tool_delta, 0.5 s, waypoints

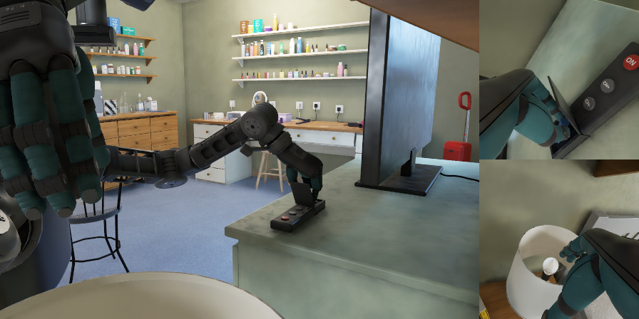R -118 63 280, 25 97 6, 25 0 -97, 96, tips 15 -12 123, 21 106 124, 4 106 125, -13 107 122. L 163 269 855, 19 93 30, -84 -1 55, 2, tips 15 -35 124, 16 -60 126, 7 -44 67, -10 -42 60. Camera 308, 0 20 98, 100 1 0

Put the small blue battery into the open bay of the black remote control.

R500500500 L497500510500500500498t500496499i501504499m500500500r500500500
